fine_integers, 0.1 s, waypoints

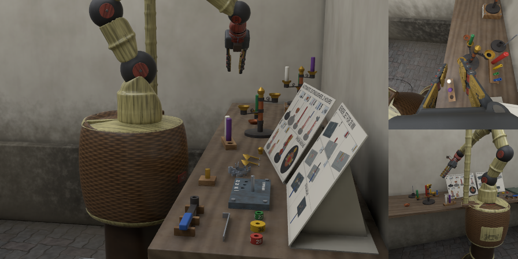R 243 393 316, -27 60 -75, 91 42 0, 33. Camera 945 -1457 499, -42 88 -22, 90 43 -1
24324,39331,31603,-13446,-20962,-5038,3252

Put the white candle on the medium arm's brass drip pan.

24100,35939,27403,-13002,-21179,-4704,3252
